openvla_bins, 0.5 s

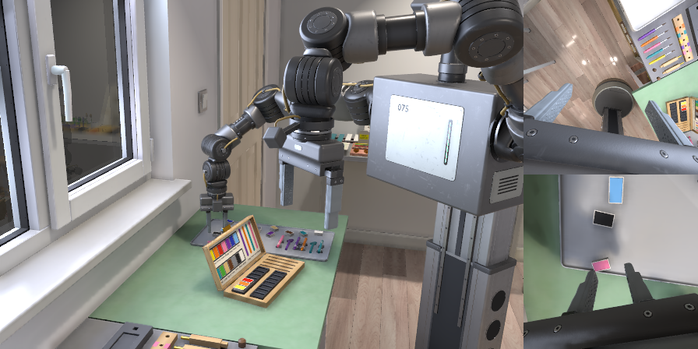R -153 185 1771, -2 96 28, 99 -3 15, 41. L 75 56 848, -2 96 29, -53 -25 81, 110. Base. Camera 756, 2 -96 -29

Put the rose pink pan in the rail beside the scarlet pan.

117 142 129 128 126 127 96 128 128 128 128 128 128 255 128 128 128
